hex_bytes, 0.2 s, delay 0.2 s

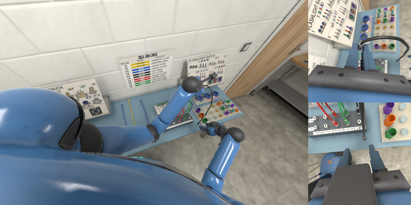R 359 700 282, -22 82 53, 92 0 38, 45. L 288 462 441, 57 62 54, 27 47 -84, 12. Base. Head 22 55. Camera 1733, 0 82 57, 100 0 0

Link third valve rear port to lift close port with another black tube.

80586693080080080085B800800800800800800FEB800800800800800
